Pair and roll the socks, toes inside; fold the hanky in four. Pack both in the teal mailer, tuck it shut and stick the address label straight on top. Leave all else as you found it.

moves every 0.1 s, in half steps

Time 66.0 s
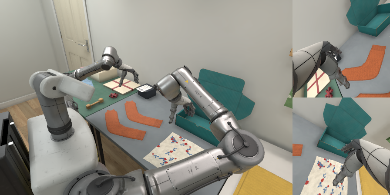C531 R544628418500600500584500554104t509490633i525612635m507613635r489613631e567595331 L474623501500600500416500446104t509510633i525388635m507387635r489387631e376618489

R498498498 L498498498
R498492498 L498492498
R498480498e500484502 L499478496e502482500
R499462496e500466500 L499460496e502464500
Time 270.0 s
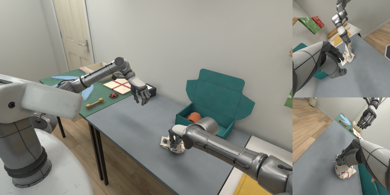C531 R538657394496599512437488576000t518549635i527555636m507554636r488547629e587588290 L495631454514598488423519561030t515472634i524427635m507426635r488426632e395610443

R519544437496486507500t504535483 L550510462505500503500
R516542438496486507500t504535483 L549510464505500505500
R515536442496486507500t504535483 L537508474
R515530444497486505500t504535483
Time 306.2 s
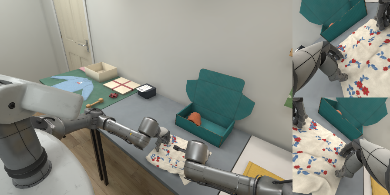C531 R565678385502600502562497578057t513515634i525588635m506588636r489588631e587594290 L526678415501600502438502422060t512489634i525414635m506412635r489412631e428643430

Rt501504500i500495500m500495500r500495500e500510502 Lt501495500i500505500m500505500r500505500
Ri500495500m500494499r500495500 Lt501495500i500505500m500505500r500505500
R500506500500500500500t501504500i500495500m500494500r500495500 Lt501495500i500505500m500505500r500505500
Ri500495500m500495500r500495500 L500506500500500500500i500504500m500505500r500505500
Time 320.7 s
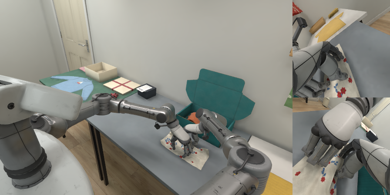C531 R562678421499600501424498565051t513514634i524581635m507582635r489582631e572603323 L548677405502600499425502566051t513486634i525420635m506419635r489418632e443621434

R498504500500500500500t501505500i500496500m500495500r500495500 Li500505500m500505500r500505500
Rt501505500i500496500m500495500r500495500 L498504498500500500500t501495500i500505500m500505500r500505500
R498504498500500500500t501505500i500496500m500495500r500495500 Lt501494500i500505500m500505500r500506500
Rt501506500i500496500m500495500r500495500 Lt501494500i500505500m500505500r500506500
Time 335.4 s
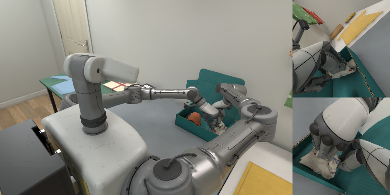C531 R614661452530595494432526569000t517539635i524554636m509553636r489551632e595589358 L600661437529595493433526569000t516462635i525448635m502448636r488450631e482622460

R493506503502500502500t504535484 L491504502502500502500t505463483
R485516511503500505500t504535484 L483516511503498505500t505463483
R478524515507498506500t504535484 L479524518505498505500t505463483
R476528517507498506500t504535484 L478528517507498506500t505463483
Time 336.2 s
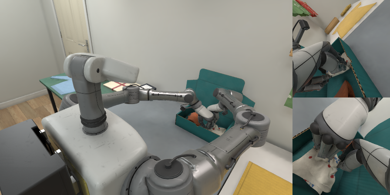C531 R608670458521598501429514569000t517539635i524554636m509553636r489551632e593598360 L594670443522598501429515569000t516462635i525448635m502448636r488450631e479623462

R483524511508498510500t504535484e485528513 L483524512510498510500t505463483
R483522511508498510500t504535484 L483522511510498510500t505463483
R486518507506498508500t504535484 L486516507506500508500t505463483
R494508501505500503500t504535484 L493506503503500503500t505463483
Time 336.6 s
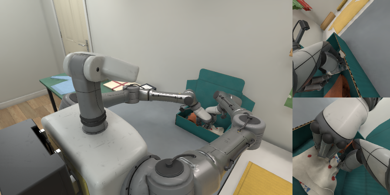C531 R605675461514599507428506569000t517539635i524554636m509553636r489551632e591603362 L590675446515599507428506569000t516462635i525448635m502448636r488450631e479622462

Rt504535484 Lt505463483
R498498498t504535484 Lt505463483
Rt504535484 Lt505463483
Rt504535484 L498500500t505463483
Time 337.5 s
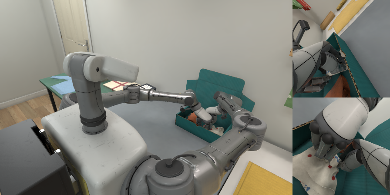C531 R605675461515599508428505569000t517540634i523556636m508555636r489554632e592603361 L591675445515599507428506569000t517461635i527447635m504445636r488444632e480622462

R501480494t498485500i502520500m499521500r500522500 L506480491t496523499i499472501m502475500r500471500
R499464494t497481501i501521499m499518500 L504464491t496527500i500473499m501481499
R497450495t498489500i501512499r500508499 L504450493t498514500i498488498m500488499r501492498
R499438494t499497500i500504499m500503499 L494434499t499504500
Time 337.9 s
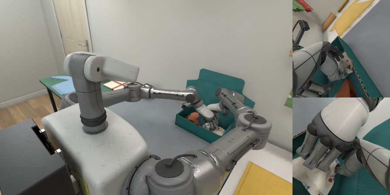C531 R606668460515599508428505569037t514524634i525578635m506577636r489576631e594599359 L592667444515599507428505569051t513484634i525415635m507418635r489415631e481619462

R504434491i500499500e500464502 L482418506i499499500m500496500e492454519
R505440489500500502500i500499500 L469408520500492502500t500499500
R505450489501500504500 L456408533498478508500
R501466486506498510500 L449410544495470511500
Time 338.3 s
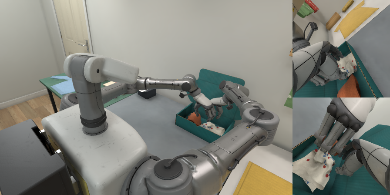C531 R607657458513599509428503569036t514524634i525577635m507577635r489577631e595592357 L585649449511599508421504562052t513483634i525415635m507415635r489414631e476609468

R500480484509498514500 L446412547495466511500
R500492482510498519500 L453408543495462511500
R498498483512496521500 L463400537495456511500
R498504483512496521500 L474394533493452513500e487428505
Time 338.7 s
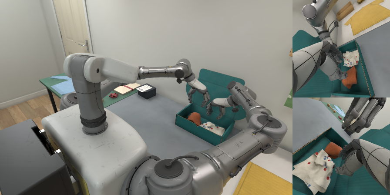C531 R607655456499599517427488567036t514524634i525577635m507577635r489577631e599596352 L576630457502600506407499537052t513483634i525415635m507415635r489414631e467597473

R496508483512498521500 L483392531493450513500e498424498
R494512482510498521500 L494394527493450511500e515426489
R493516484510498521500 L506400526495450511500
R493520486509500523500 L526408522498446502500
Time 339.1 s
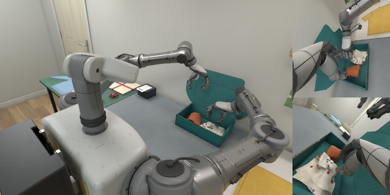C531 R605658453486596523428475565036t514524634i525577635m507577635r489577631e600602348 L575611463493600501400493506052t513483634i525415635m507415635r489414631e468581471

R493522486509500523500 L543414518505442489500
R491522486509498523500 L558424513509438479500
R489520485510498521500 L574432507512436474500
R491516488507500516500 L585438507512436474500
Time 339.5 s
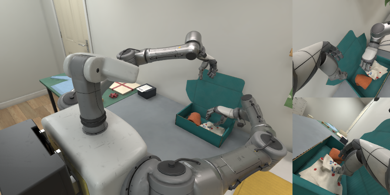C531 R603662451471591529433459562036t514524634i525577635m507577635r489577631e600611346 L587595467504600503407505462052t513483634i525415635m507415635r489414631e477572465

L590444508514438475500
L589456525511452478500
L586474546509472488500e591492418
L561488547505488495500e567496431
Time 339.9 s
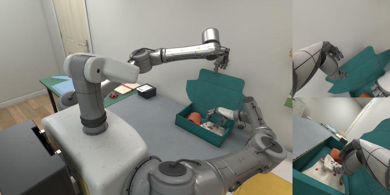C531 R603663450468590530435456562036t514524634i525577635m507577635r489577631e600613346 L608586474514598512428519434052t513483634i525415635m507415635r489414631e494568451

L527496525
hold
hold
hold
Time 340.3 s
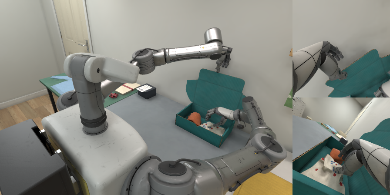C531 R603663450468590530435456562036t514524634i525577635m507577635r489577631e600613346 L610585476515598514428520433052t513483634i525415635m507415635r489414631e498567447

hold
L498500498
L498500498
L496500499500500498500
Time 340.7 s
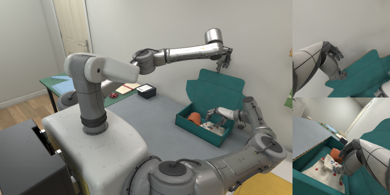C531 R603663450468590530435456562036t514524634i525577635m507577635r489577631e600613346 L611586476515598514428520434052t513483634i525415635m507415635r489414631e498568447

hold
hold
hold
R496502501t500502500i500498500m500498500r500499500 L497518497503500497500t500498500i500502500m500502500r500502500
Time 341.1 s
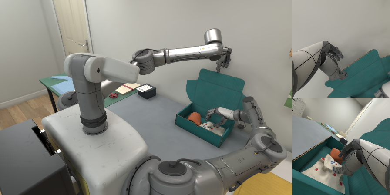C531 R603663450468590530435456562036t514524634i525577635m507577635r489577631e600613346 L611586476516598514428521434052t513483634i525415635m507415635r489414631e498568448

R493508503t501505500i500496500m500495500r500496500 L495538497506500493500t501495500i500505500m500505500r500505500
R491510502t501505500i500496500 L492548498506500491500
R491510502t501505500i500496500m500495500r500496500 L490544498506502493500t501496500i500505500m500505500r500505500
R491508502t501504500i500496500m500495500r500496500 L493538496506502493500t501496500i500505500m500504500r500504500
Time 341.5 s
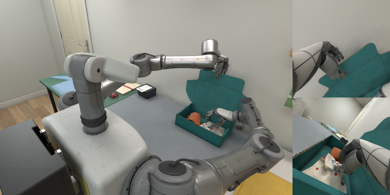C531 R602666451468590530435456562025t515530634i525572635m507571635r489573631e599614347 L610595475521596519429528435041t514478634i525421635m507421635r489420631e494574453

R491510502t501504500i500496500m500495500r500496500 L495534497505500495500i500505500m500504500r500504500
R491510502t501504500i500495500m500495500r500496500 L498526500503500497500t501497500i500505500m500504500r500504500
R491510502t501504500i500495500m500495500r500496500 L500520502t501497500i500505500m500504500r500504500
R494508501t501504500i500495500m500495500r500496500e491500522 L500510502t501497500i500505500m500504500r500504500
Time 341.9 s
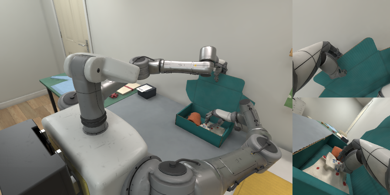C531 R601668452468590530435456562015t516535634i525566635m507565635r489568631e598615348 L610601476523595521430531436032t514474634i525427635m507426635r489425631e492579456

R492508500t501504500i500495500m500495500r500496500 L498502500t501497500i500505500m500504500r500504500
R491508502t501504500i500495500m500495500r500496500 Lt501496500i500505500m500504500r500504500
R491510502t501504500i500495500m500495500r500496500 Li500505500m500504500r500504500
R494516501t501504500i500495500m500495500r500496500 Lt501496500i500505500m500504500r500504500
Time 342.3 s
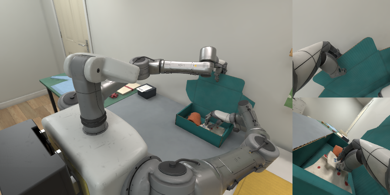C531 R601671453468590530435456562004t517540634i525560635m507559635r489563631e597616349 L611601476523595521430531436022t515471634i525433635m506431635r489430631e493579456

R496522499t501504500i500495500m500495500r500496500 Lt501496500i500505500m500504500r500504500
R497524497t501504500i500495500m500495500r500496500 Li500505500m500504500r500504500
R497522497t501504500i500494500m500495500r500496500 Lt501496500i500505500m500504500r500504500
R497516497t501504500i500494499m500496500r500496500 Li500505500m500505500r500504500
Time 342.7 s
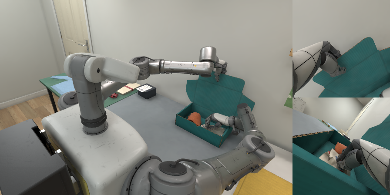C531 R601676453468590530435456562000t517544634i526555636m507554636r489558631e596619350 L611601476523595521430531436013t516466634i525439636m506436635r489435631e493579456

R496508499t501504500r500496500 L496498499502500498500t501496500i500506500m500505500r500504500
R494510499t501504500r500495500 L493500496511500488500t501497500i500506499m500505500r500504500
R494512499t501504500r500495500 L489504495519500478500t501496500i500504499m500505500r500504500
Rt501506498i498493498m499496498 L487506493525500471500m500505500r500504500e469536530
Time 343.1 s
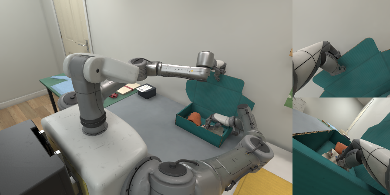C531 R601676452468590530435456562000t518547635i527555636m507554637r489553631e595619351 L610601475532590530434544439004t516463634i525444635m506442635r489440631e490582459

Rt502518493i495486495m499492496 L487508493528500469500t500496499i499503499m500501499r500505500
Rt503528486i493480491m499489494 L488508491528500469500t501485495i497510496m500502498r500507500
Rt504530484i493478490m499489494 L486512491527500471500t503473489i496516493m500505496
Rt503529485 L486514489528500469500t503470486i496519491m499506496
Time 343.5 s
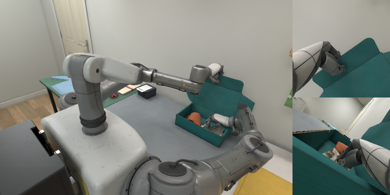C531 R601677453468590530435456562000t518550633i526555636m507550634r489552631e595619351 L608601473549574546445567450000t517461633i524445635m507445633r489446632e485590463

Rt503529485e491506510 L486514489528500469500t503470487m499506498r500505498e486554509
Rt503528485 L486516491528502469500t503471487i497518492r500506497e488550508
Rt503528485 L484516490528502467500t503472488
Rt503528485 L482520488528500467500t503472487m500505497
